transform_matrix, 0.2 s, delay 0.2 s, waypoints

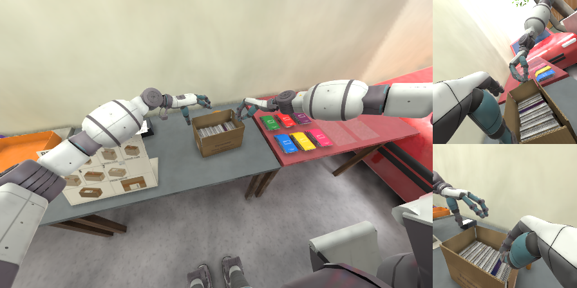R 686 -297 220, 2 57 -82, 93 28 22, 0, tips 21 53 152, 30 68 154, 6 64 154. L 737 -82 252, 11 -42 -90, -25 87 -44, 119, tips 21 14 152, 30 -129 154, 6 -130 154. Base. Head -14 52. Camera 118 -20 769, 60 -15 -78, -25 -97 0
right matrix: -0.359 0.933 0.025 0.686 0.773 0.282 0.569 -0.297 0.524 0.223 -0.822 0.220; gripper: 0.000; thumb: 0.021 0.053 0.152; index: 0.030 0.068 0.154; middle: 0.006 0.064 0.154
left matrix: -0.962 -0.246 0.115 0.737 -0.272 0.865 -0.422 -0.082 0.005 -0.437 -0.899 0.252; gripper: 0.119; thumb: 0.021 0.014 0.152; index: 0.030 -0.129 0.154; middle: 0.006 -0.130 0.154
base: 0.000 0.000 0.000
head: -0.251 0.902

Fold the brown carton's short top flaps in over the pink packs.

right matrix: -0.395 0.915 0.079 0.736 0.743 0.268 0.613 -0.347 0.539 0.301 -0.786 0.189; thumb: 0.021 0.055 0.151; index: 0.030 0.066 0.154; middle: 0.006 0.063 0.154
left matrix: -0.961 -0.253 0.110 0.738 -0.275 0.866 -0.418 -0.084 0.010 -0.432 -0.902 0.229; thumb: 0.021 0.014 0.151; index: 0.030 -0.130 0.153
head: -0.253 0.902
